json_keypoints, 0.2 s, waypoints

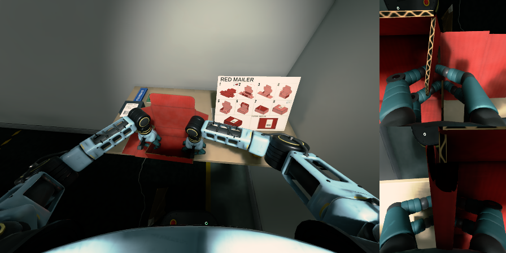R 440 -22 -7, 0 0 -100, 14 99 0, 3, tips 19 -9 108, 19 10 107, -19 10 107, -19 -8 109. L 473 204 11, 1 -1 -100, 16 99 0, 0, tips 18 -8 123, 19 -22 124, -19 -8 124, -19 8 124. Base. Head 0 52. Camera 124 0 617, 62 0 -79, 0 -100 0
{"right": {"points": [440.0, -22.1, 113.4, 438.7, -32.8, -6.7, 441.9, -10.4, -6.6], "thumb": [18.6, -8.8, 108.3], "index": [18.6, 10.1, 107.0], "middle": [-18.6, 10.4, 107.1], "ring": [-18.6, -8.5, 108.5]}, "left": {"points": [471.2, 205.0, 131.0, 474.2, 214.2, 10.9, 471.0, 194.5, 11.0], "thumb": [17.5, -7.7, 122.8], "index": [18.6, -21.6, 124.0], "middle": [-18.6, -7.8, 124.5], "ring": [-18.6, 7.6, 124.4]}, "base": [0.0, 0.0, 0.000], "head": [0.001, 0.908]}

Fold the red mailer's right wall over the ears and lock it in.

{"right": {"points": [441.0, -21.9, 112.5, 439.9, -31.2, -7.6, 442.7, -11.4, -7.5], "thumb": [18.5, 1.5, 99.3], "index": [18.6, -4.2, 95.0], "middle": [-18.6, -3.9, 95.1], "ring": [-18.6, 6.8, 94.1]}, "left": {"points": [470.6, 204.2, 119.7, 472.5, 214.5, -0.3, 469.3, 194.7, -0.4], "thumb": [18.0, -14.6, 118.0], "index": [18.6, -18.4, 124.3], "middle": [-18.6, -5.4, 125.0], "ring": [-18.6, 4.3, 123.9]}}
